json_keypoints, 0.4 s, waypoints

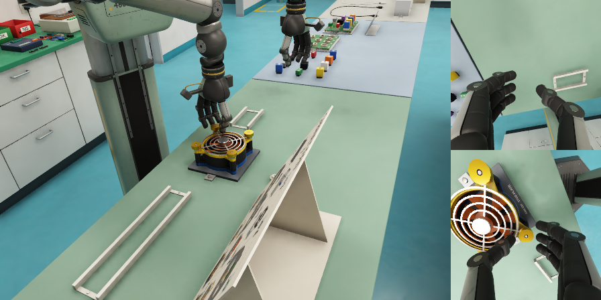R 406 42 79, -4 0 -100, -100 6 4, 35, tips 0 -27 145, 23 25 147, 0 25 147, -23 25 146. L 370 395 162, -1 -2 -100, 10 -99 2, 34, tips 0 27 145, 23 -25 147, 0 -25 147, -23 -25 146. Base. Camera 1149 -475 573, -68 49 -54, 62 78 -8
{"right": {"points": [411.0, 42.2, 198.4, 433.4, 40.1, 77.5, 379.1, 43.3, 79.6], "thumb": [0.0, -27.1, 144.8], "index": [23.0, 25.4, 146.7], "middle": [0.0, 25.2, 146.7], "ring": [-23.0, 24.8, 146.4]}, "left": {"points": [371.0, 396.8, 281.9, 372.9, 367.7, 162.4, 367.3, 421.6, 161.5], "thumb": [0.0, 26.8, 144.7], "index": [23.0, -24.9, 146.8], "middle": [0.0, -25.2, 146.8], "ring": [-23.0, -25.0, 146.3]}, "base": [0.0, 0.0, 0.000]}

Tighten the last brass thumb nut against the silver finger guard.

{"right": {"points": [411.2, 42.7, 207.7, 433.6, 40.5, 86.7, 379.3, 43.7, 88.8], "thumb": [0.0, -27.8, 145.0], "index": [23.0, 25.5, 146.6], "middle": [0.0, 25.1, 147.0], "ring": [-23.0, 24.6, 146.5]}, "left": {"points": [371.0, 396.7, 281.9, 372.9, 367.9, 162.4, 367.4, 421.4, 161.5], "thumb": [0.0, 26.4, 144.6], "index": [23.0, -24.3, 146.0], "middle": [0.0, -25.0, 146.8], "ring": [-23.0, -25.3, 146.3]}, "base": [0.1, 0.1, 0.000]}
